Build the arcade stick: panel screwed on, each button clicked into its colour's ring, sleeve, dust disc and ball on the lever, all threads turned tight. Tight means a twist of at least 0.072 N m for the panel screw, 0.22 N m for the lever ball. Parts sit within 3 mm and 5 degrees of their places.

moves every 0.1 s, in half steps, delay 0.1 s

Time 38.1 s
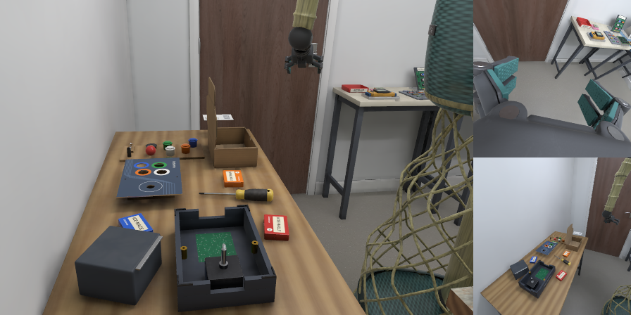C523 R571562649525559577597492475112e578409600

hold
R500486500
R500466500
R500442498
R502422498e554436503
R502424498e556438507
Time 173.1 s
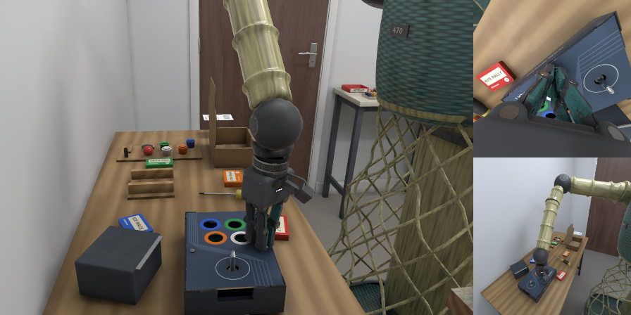C523 R515604402495600506425500433007e499460480

hold
hold
hold
R498500498500486500500
R495498494500446500500e491510511
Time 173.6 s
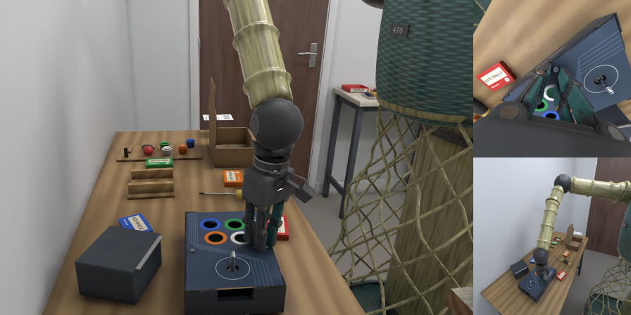C523 R515604402495600506427500432017e499460480

R493496489500408500500
R491498487500394498500e487516517
R495498486500394500500e478532528
R499500486500396500500e480532524
R503500486500396500500e487524517
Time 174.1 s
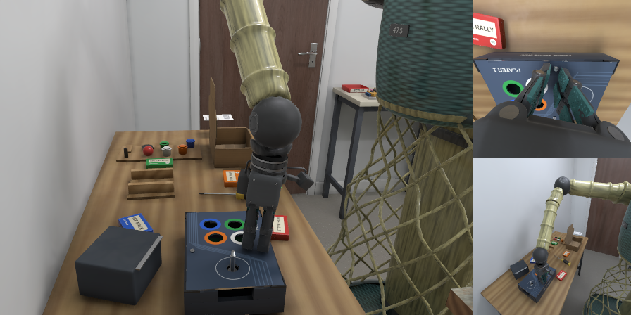C523 R514604399493600499503500400017e495465486

R505500484500396500500e491518511
R509500487502398500500e491520511
R509498489500400500500e491516513
R511500491500402500500e491518513
R514500495500402500500e491520513
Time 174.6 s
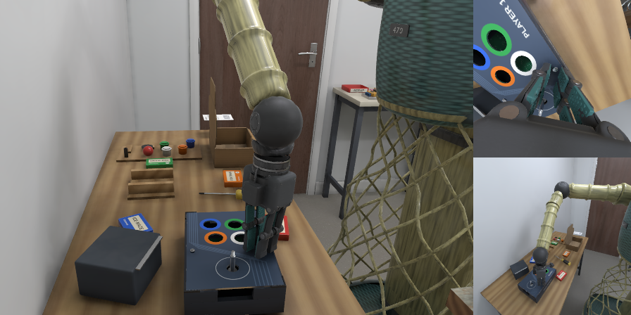C523 R515604396496600494583500444017e492470489

R514500495500404500500e493516509
R514500497500404500500e493516511
R514500501500404500500e491520515
R514500505502404500500e493518511
R514500505500404500500e493516513
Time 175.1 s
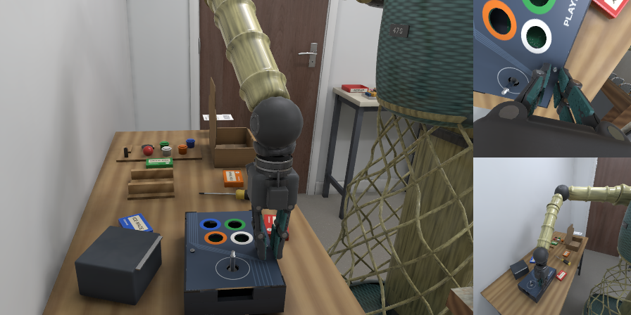C523 R519604395502600493595500530017e490475492

R513500507500404498500e493518513
R511500511502402500500e493520513
R507500511500402500500e495518508
R507502513500400500500e495516510
R503500514500400500500e495512510
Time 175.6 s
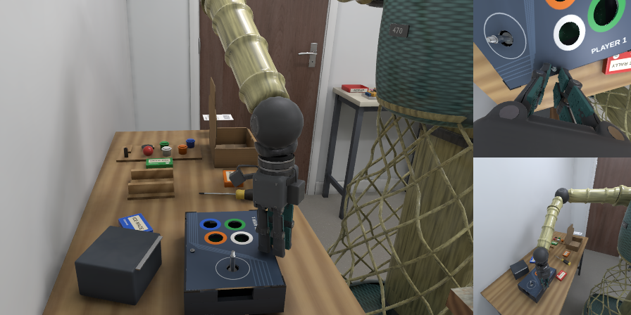C523 R522604398507600497534500594017e489480495

R503500514502400500500e497508506
R499498514502398500500e500504500
R497500514502396500500e497510506
R491498513500396500500e497504506
R489502511500396498500e500502500
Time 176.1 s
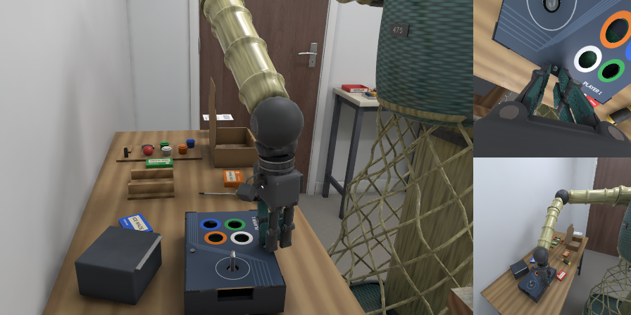C523 R521603402506600504443500582017e488482497

R487500509502396498500e500502500
R488500505502394500500e500502500
R486500505500394500500e500498500
R490500503500422500500e498494498
R496500500500464500500
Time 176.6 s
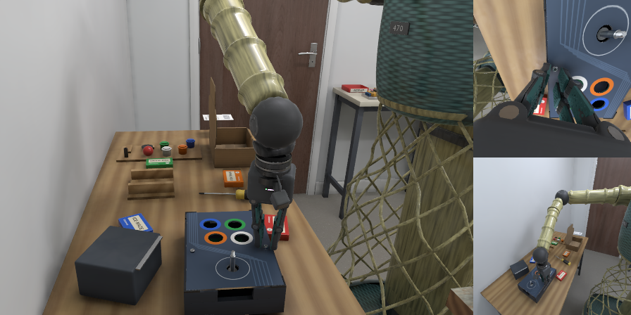C523 R518604404500600507400500501017e488481496

hold
hold
hold
R500502502
R500504502
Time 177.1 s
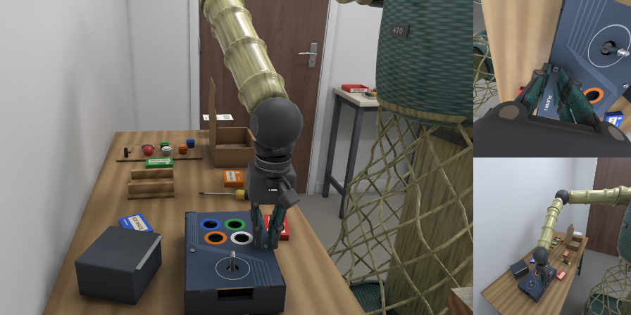C523 R517604404500600507400500493017e488481496

hold
R500500498500502500483
R502500498500506500500
R504500500500516500500
R508500499500552500500e500502500
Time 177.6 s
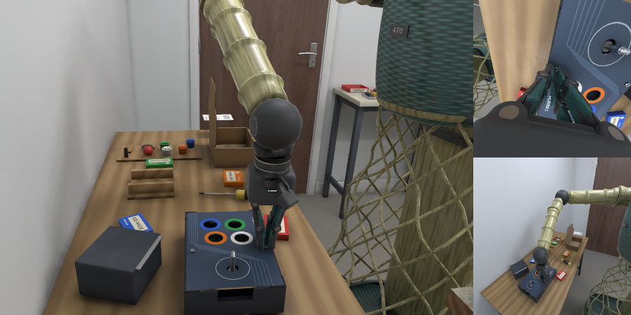C523 R518604404500600507400500498008e488481496

R514500497500588500500e498508504
R514500495500604500500
R515500491500606500500e498500498
R511500489500604500500e500502500
R509500489498602500500e500498500
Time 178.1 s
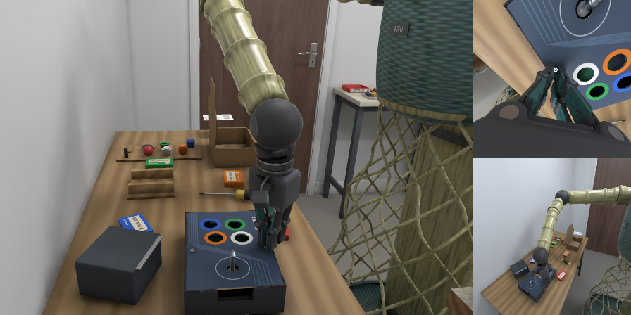C523 R521604402506600505437500578007e488482496

R507500487498602502500e500498500
R503500486500602502500e500498500
R501500486500602500500e507478485
R497500486498602500500
R495500488500600500500
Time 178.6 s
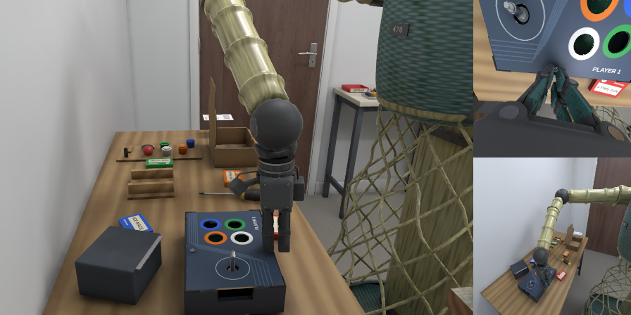C523 R522604398507600498526500596007e489478494

R491500489500598500500e507480487
R491500491500598502500e507480489
R489500493500596502500e507482489
R486500495500596502500e509474487
R486500499500598502500e512474481
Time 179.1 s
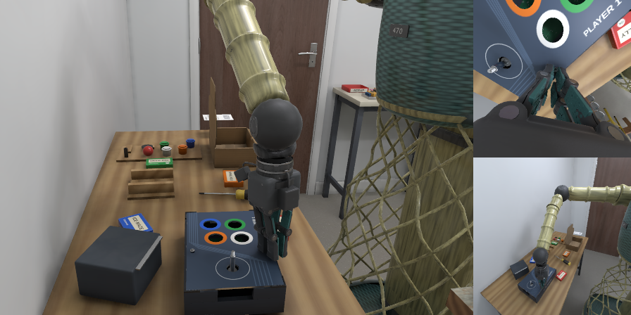C523 R519604395503600493592500539007e491473490

R486500501500598502500e511474483
R486500503500596500500e511474485
R485500507500596500500e514474481
R487500509502598500500e514476481
R489500511502600502500e514478481
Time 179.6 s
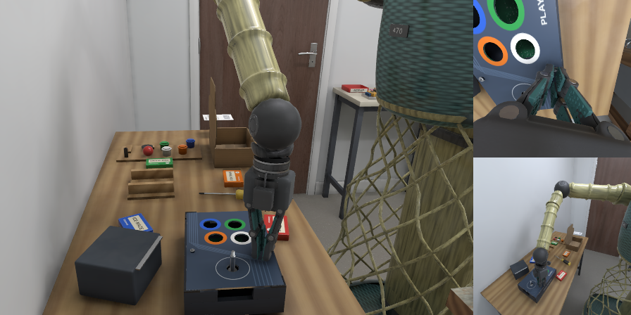C523 R516604395497600493587499451007e495466486

R491498513502602502500e516476479
R493498515500602500500e516476479
R494498518500602500500e516476481
R496498518502604500500e516478481
R500498518502606500500e518480477
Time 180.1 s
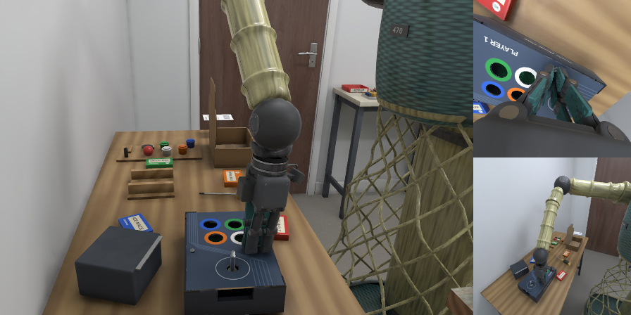C523 R513604399493600499510499400007e498461481

R504498518500606500500e516480481
R507498517500606500500e515480483
R509498515500606500500e518482479
R509498511502576500500e513486487
R504498504502532500500
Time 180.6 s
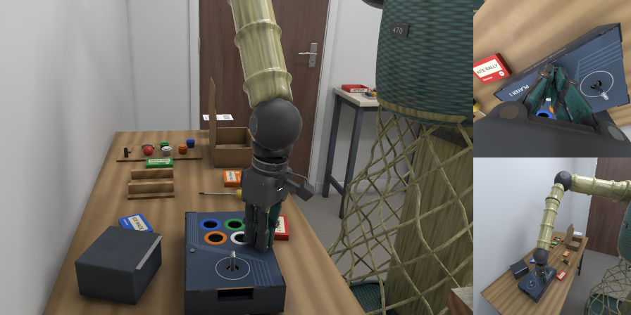C523 R515605402495600505428500431007e503456477

hold
hold
R500498502500500500510
hold
hold
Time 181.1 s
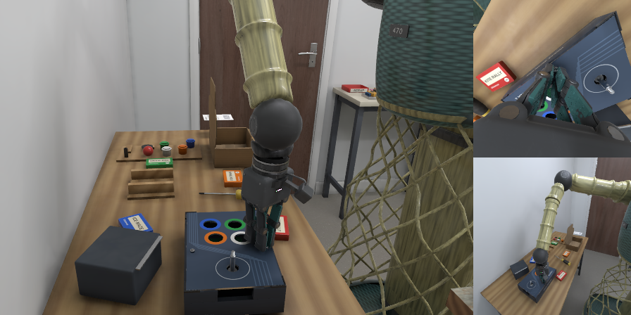C523 R515604403495600506425500433018e503456477

hold
R500500498500486500500
R497498492500444500500e491508509
R493498487500408500500e482516521
R493498485500392500500e482518521
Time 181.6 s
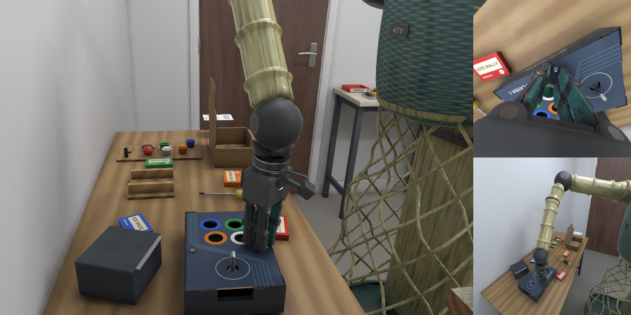C523 R514604401493600503455500411018e501457478

R495498486500390500500e476530528
R499498484502392500500e475532530
R503498484500394500500e482524523
R507500487500396500500e487520517
R509500489500398500500e487520517
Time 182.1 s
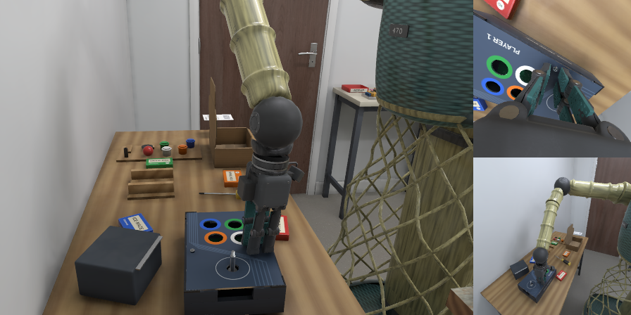C523 R514604397493600496551500414018e496464485

R511500489500400500500e487524517
R511500491500400500500e489520515
R512502495502400500500e489524515
R514500495502402500500e489522517
R516500499500404498500e491520513
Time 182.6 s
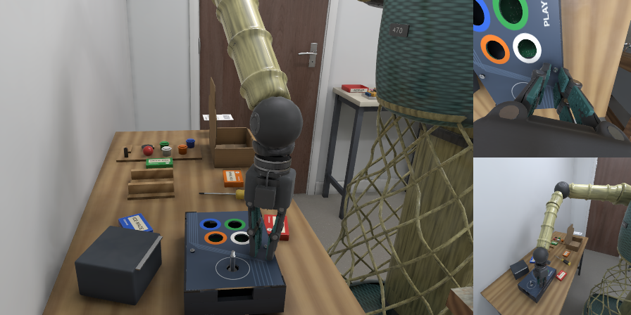C523 R517604395499600493599500490018e492470489

R514500501500404498500e491518515
R514498503500402500500e491524513
R514500505500402500500e491522515
R511500509500404500500e493518511
R509500511500404500500e493520511
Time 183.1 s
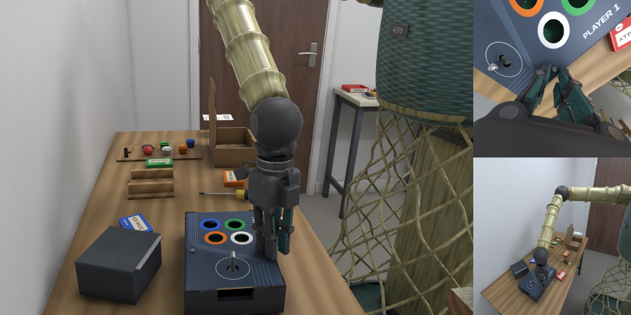C523 R521604396505600495570500572018e490475493

R509500513500402500500e493522511
R507500513500400500500e495518508
R503500514502400500500e495516510
R501500514502400500500e498514504
R497500514500398498500e498510504
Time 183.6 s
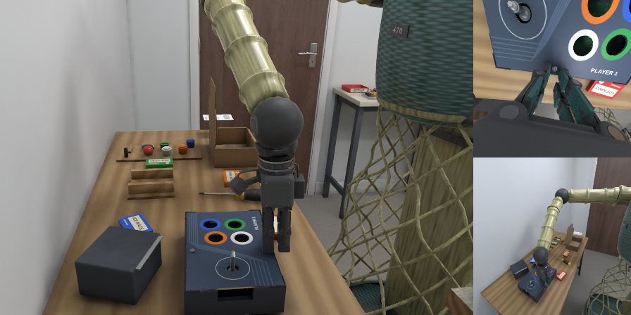C523 R522604400507600501485500599018e489480495

R495500514500396498500e497504506
R493500513500396500500e500502500
R491500511502396500500e500504500
R489498507502394500500e500502500
R486500505500394500500
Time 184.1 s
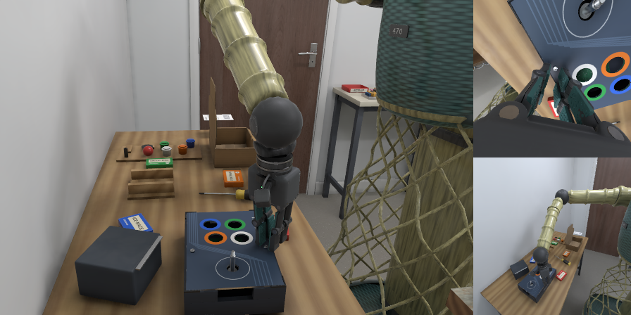C523 R519603403503600507410500543018e488481496

R486502505500398500500e500500500
R490498501500430500500e500500500
R498500502500472500500e500500500
R500500500
R500500500500500500500
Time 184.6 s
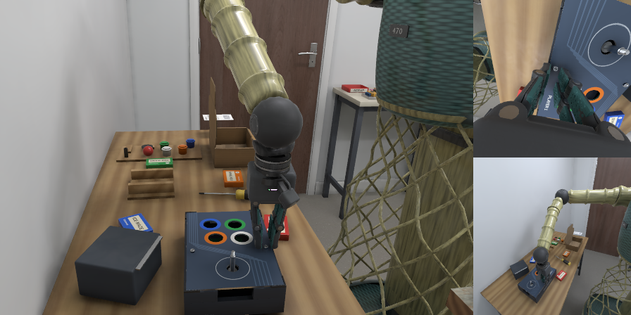C523 R517604404499600507400500493018e488480496

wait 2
R500502498
R500504498
R502504498
R502502500500500500482
R502502500500504500500
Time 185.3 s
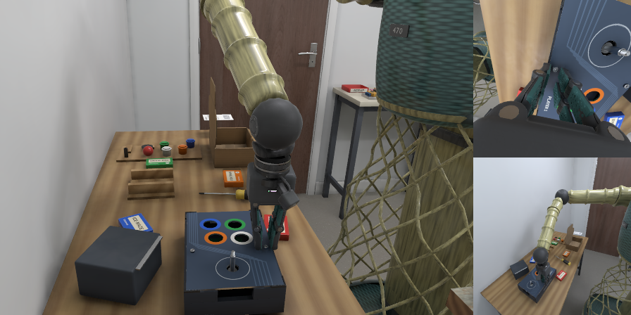C523 R517604403500600507400500493018e488481496

R502502500500512500500
R508500499500544500500e500508498
R512500497500582500500e500506500
R515500493500602500500e500504500
R515500491500606500500e500504500
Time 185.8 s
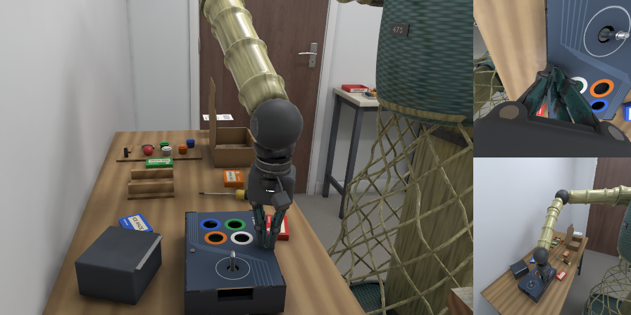C523 R519604403502600507406500535007e488481496

R513500489498606500500
R509500487498602500500e500498500
R507500487498602500500
R505500484498602500500e500498500
R501500484500602500500e502490496
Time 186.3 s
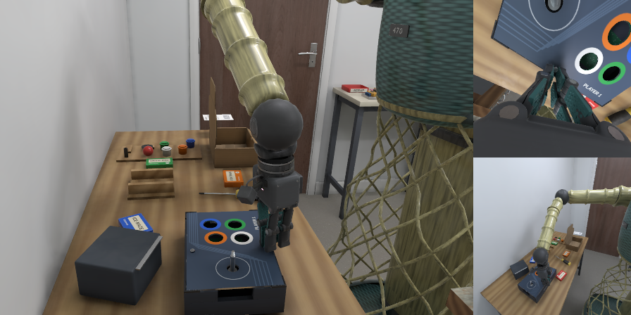C523 R522604400507600502476500597007e489480495

R499500484500600500500e510470483
R495500486500600500500e512466479
R493500487500598502500e509472485
R491500489500598502500e507480489
R489500491498598502500e509476485
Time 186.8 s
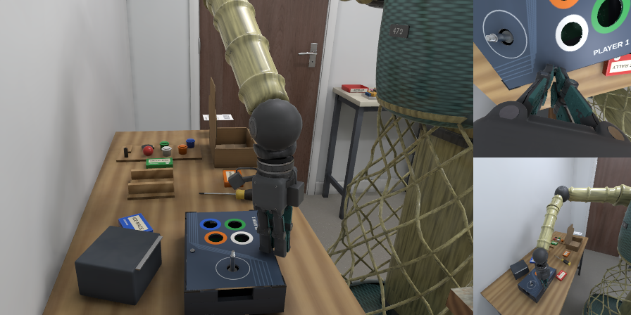C523 R521604396506600496563500578007e491474491

R489500493498596502500e511472483
R486500495500596500500e511476483
R486500499500596500500e514472481
R486500501500598502500e516472477
R486500503500598502500e516472479
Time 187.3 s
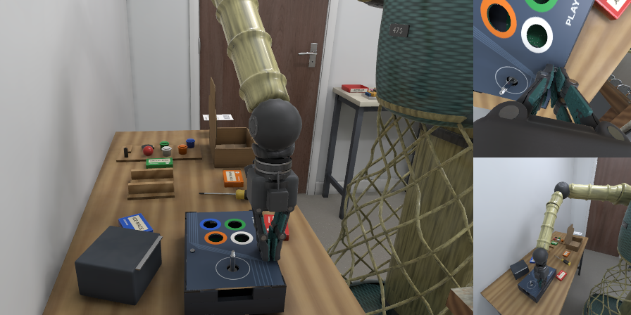C523 R518604395500600492600499498007e494467486

R487500507500598502500e516474479
R487500509500600502500e518472477
R489500511500600500500e518474477
R491500513500602502500e520474476
R493500513502604502500e520474478
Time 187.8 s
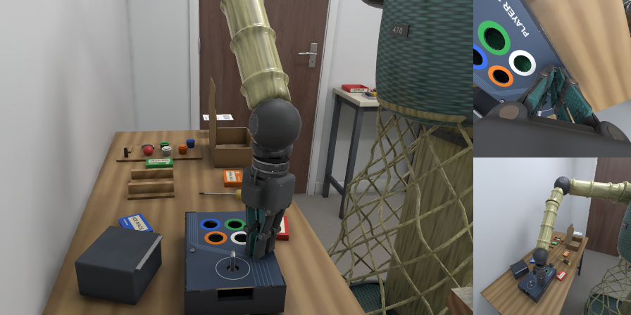C523 R514605396495600495559499419007e499460481

R497500516500604500500e520478476
R501500516500606502500e524474472
R503500516500606502500e524474474
R505500516500606500500e522480476
R509500515500606500500e524478476
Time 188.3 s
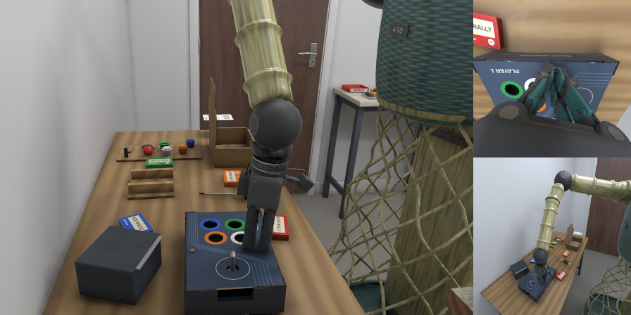C523 R514605401493600502465499406007e504454475

R507500511502584500500e520484480
R504500504502542500500e511492489
hold
R500500500
hold
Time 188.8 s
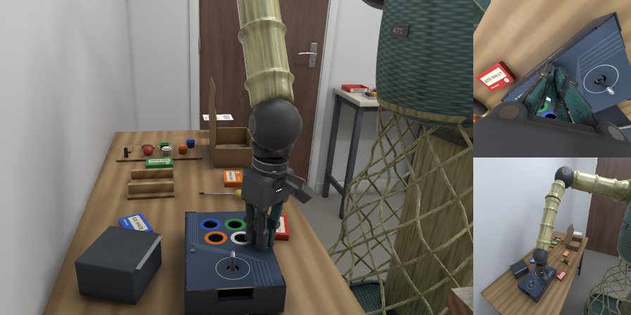C523 R515605402495600506426500433007e507452472

R500500500500500502510
hold
hold
hold
R498500498500474500500e491508507
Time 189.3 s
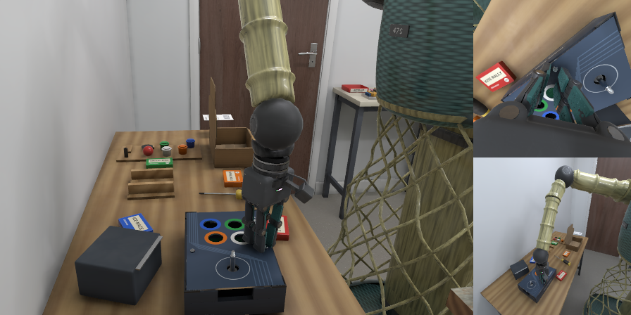C523 R515604402495600505425500433018e507451472

R495498494500430500500
R493496487502398500500e476522524
R493496483502388500500e474524528
R495498484500390500500e476524526
R501500484500392498500e478524524
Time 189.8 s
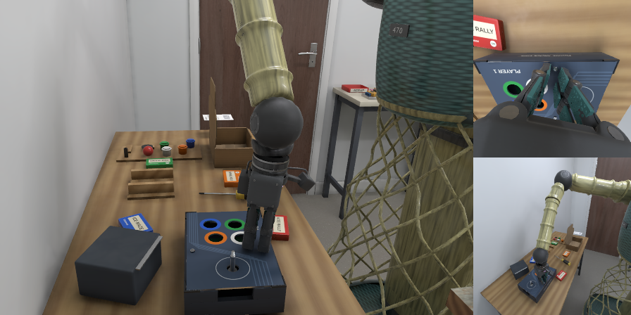C523 R513604399492600500502500400018e501457478

R505498484500392500500e471538532
R507500487500396500500e473536532
R509500489500398500500e480530524
R511500489500400500500e484526519
R513500491500402500500e486520519
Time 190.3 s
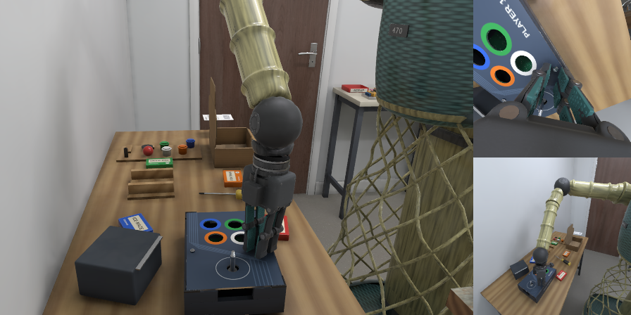C523 R515604395496600494584500445018e495465485

R514500495500402500500e487526517
R514500497500402500500e486524519
R514500501500402500500e489524515
R516500503500402500500e489524517
R516500505502402500500e489528517
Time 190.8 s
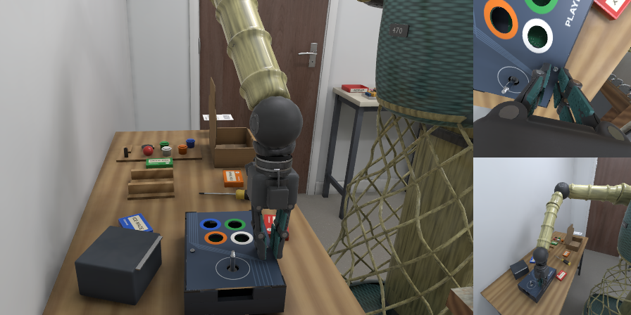C523 R519604395502600493595500533018e492471490

R514500505502402500500e491526513
R509500509500404498500e491522515
R509500511500402498500e493518511
R507500513500402500500e493516513
R505500514500402500500e495516508
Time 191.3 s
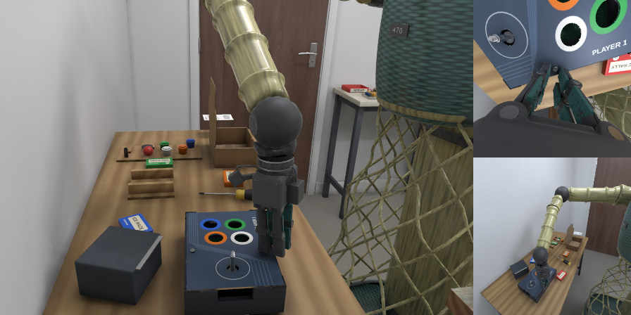C523 R522604398507600497532500595018e490477493

R503500514500398500500e495512510
R499500514500398500500e498512504
R497500514502398500500e498514504
R495500512502414500500e498512504
R496500506500452500500e500500500
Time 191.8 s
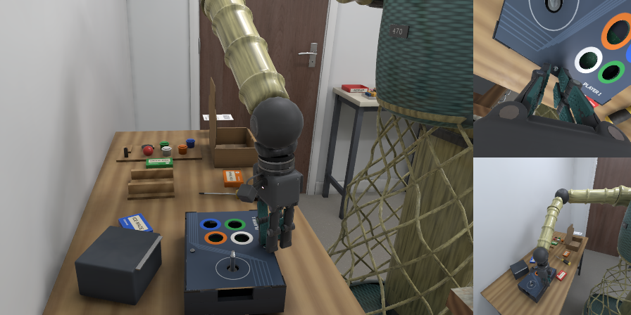C523 R521603401506600504445500584018e489480495

hold
hold
hold
R502504500
R502506500
R500504500
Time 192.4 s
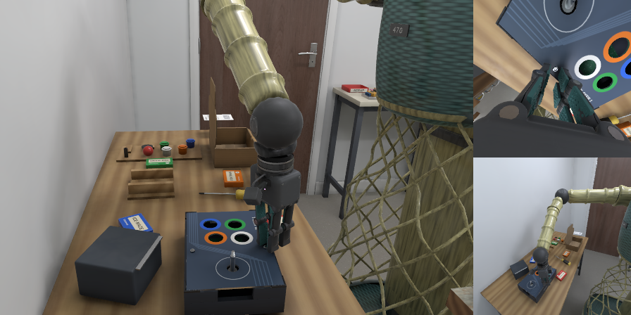C523 R521604402506600504440500580018e489480495

R500502500500500500491
R500502500500506500491
R500502498500518500488
R503502492500550500500e500502500
R505502488500582500500e500502500
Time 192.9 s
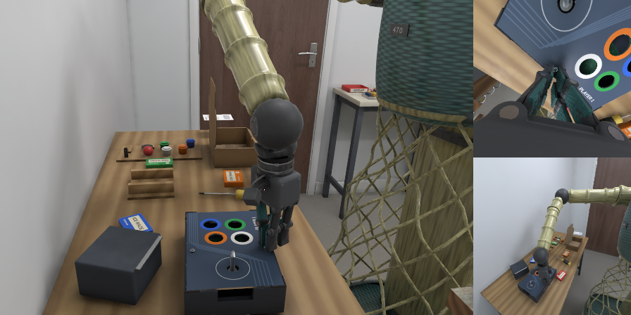C523 R522604401506600504449500586008e489480495

R503502486500598500500e503498494
R501502484500602500500e502492496
R497502486498600500500e505486490
R495502488498598500500e505482492
R493502487500598500500e505486492
